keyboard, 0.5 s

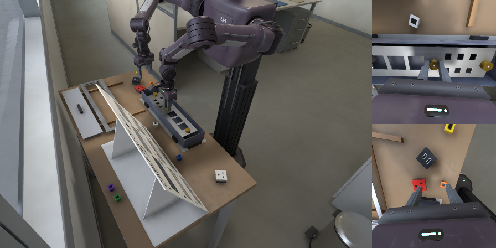R -197 737 1196, 0 100 1, 68 0 73, 62. L -50 772 944, 1 100 0, -49 0 87, 24. Base. Camera 830, 4 69 73, 100 -6 0

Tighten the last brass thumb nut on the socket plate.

L> e62 x7
